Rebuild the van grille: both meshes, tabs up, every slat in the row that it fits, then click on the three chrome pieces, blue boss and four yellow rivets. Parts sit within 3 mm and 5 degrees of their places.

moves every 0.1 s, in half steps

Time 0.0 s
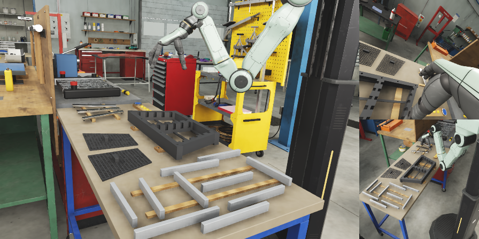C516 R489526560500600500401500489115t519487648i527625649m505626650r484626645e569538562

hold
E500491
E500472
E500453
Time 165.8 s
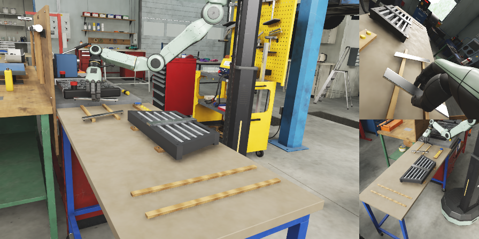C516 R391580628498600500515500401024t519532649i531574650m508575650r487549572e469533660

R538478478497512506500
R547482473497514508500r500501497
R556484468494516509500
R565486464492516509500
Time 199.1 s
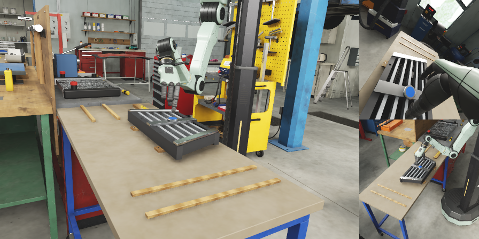C516 R495563539499600499516499401062t520501651i519610650m508553589r486549580e522556628

R464488587498516498500t500503498i500490498
R459496595498518498500t500506499i500490492
R456500596498518500500t500508499i501490486
R458502597498518500500t500509495i502491483
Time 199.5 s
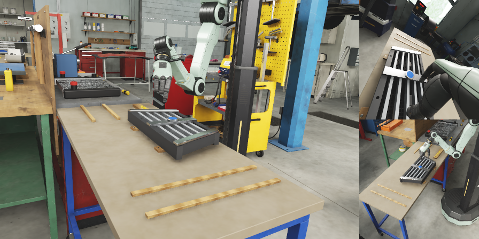C516 R486561559500600496503496400048t520507649i520596642m508553589r486549580e524560641

R458504597498518500500t501510488i503491488
R459506595498518500500t502511483i502491495
R459508595500518500500t502509485i502490499
R459512595500518500500t501509491i500495500
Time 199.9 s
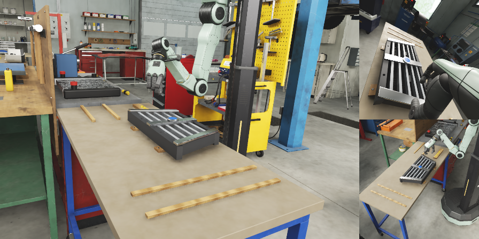C516 R477562580500600494489494401028t522521632i523584631m508553589r486549580e529563652

R459514595498518502500t500509497i500496500
R459516595498516502500t500509499i500498500
R459520595500516500500
R459530591500518500500t500499499i500498499
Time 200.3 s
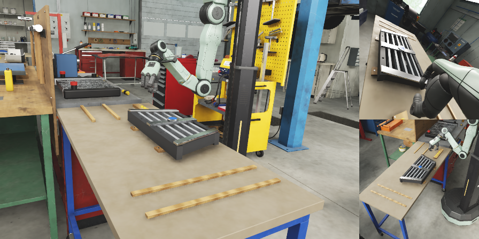C516 R468566601499600491476491403016t522532629i523580631m508553589r486549580e535564660

R462542585500516502500t501505498i502491497m500500497r500500498
R468558576500514502500t500499500i500499500m500499500r501500500
R472568562500512502500t500501501m500500501
R484572538t500500501i499505502r500500501
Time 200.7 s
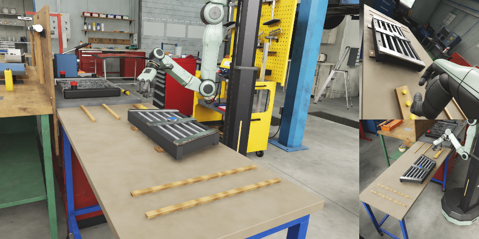C516 R461577617497599489466489407013t522532628i524577630m508552589r487549579e543564663

R494572511502502500500
R500558500i500501500
R500538500
R500518500
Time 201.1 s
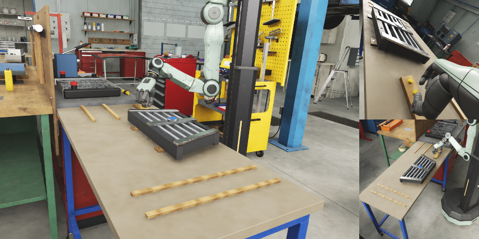C516 R460589619497599490465489407013t522534629i523579630m508553590r487549580e548564663

hold
hold
hold
R500514500502502500500t500503500i500497500
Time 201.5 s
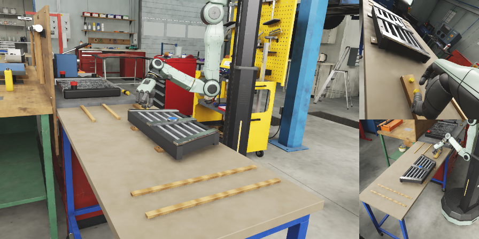C516 R460591619497599490465490407013t522534629i523579630m508553590r487549580e549564663

R500526502t500505500i500495500
R500520502500502502500
R500508502i501495500
Ri501495500
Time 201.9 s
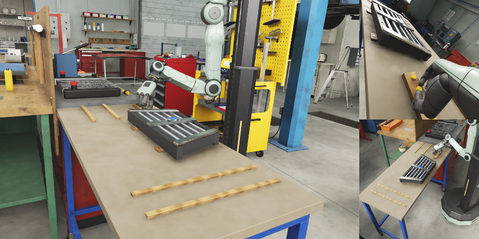C516 R460594620496599490464490407006t522538628i524574631m508553590r487549580e551564663

Rt500501501i501495500
Rt500501501i500495500
Rt500499500i500499499
Rt501503498i501495497m500500497r500500497
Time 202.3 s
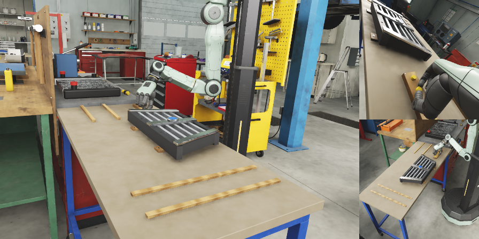C516 R460594619496599491464490407004t522539628i524570631m508553590r487549580e551564663

Rt501508497i502492495m500499496r500500496
Rt501509497
Rt501510497i502491496m500500496r500500497
R498500500i501490496m500500496r500500497
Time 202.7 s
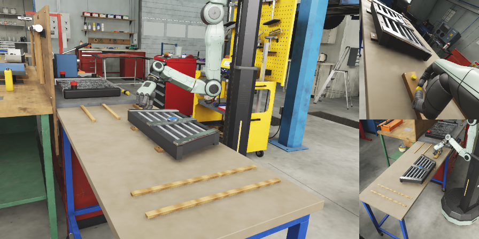C516 R460594619496599491464490407002t523540627i525569630m508552584r487549575e551564663

R498496498m500500496r500500497
R500492498t501510496i501490495m500500496r500501497
R500482500m500500496r500501497
R500466502
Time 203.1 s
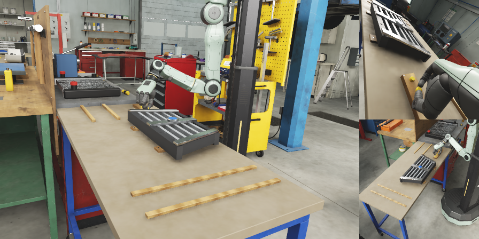C516 R460591619496599491464490407002t522540628i524568631m508552579r487550571e550564663

R500448500m500501497r500501497
R503428494
R510416485
R529430460500504498500m500501498r500501498
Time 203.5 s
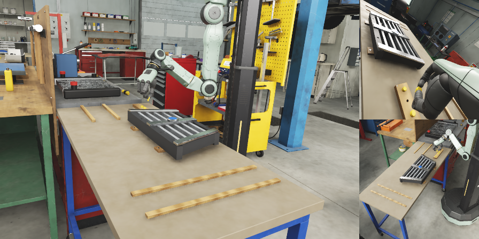C516 R462575617495599491463490408002t522540628i524568631m508553577r487551568e545564663

R549454435500508498500
R556466428500508500500
R554470430498508500500
R549474433498508500500
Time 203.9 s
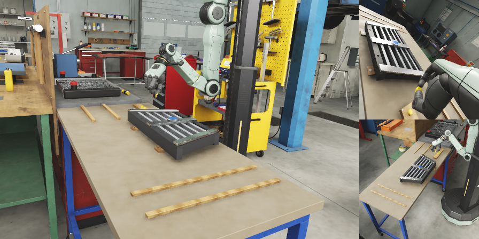C516 R472568603495600492458490410003t522540628i524568631m508554575r486551567e547564664

R547476435498508500500
R547480437498508500500
R546486439498510500500
R546488439498510500500
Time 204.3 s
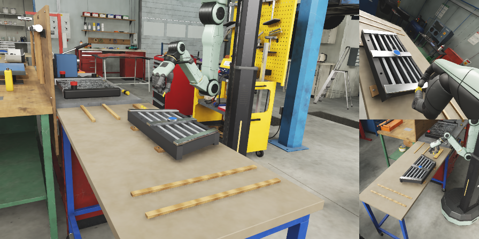C516 R484563587494600492450490414003t522540628i524568631m508554575r486551567e546564666

R544492438498510500500
R544496438498510500500
R546500441498512498500
R546500439498512500500
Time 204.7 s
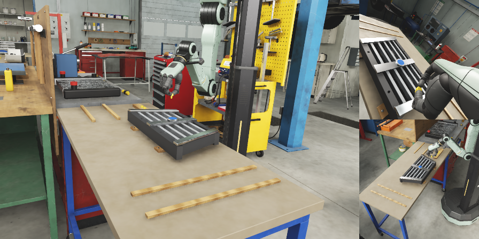C516 R494562573494599492443490419003t522540628i524568631m508554575r486551567e543564663

R549500435500514500500
R552500431500516500500
R554502426498516500500
R557504422498518500500
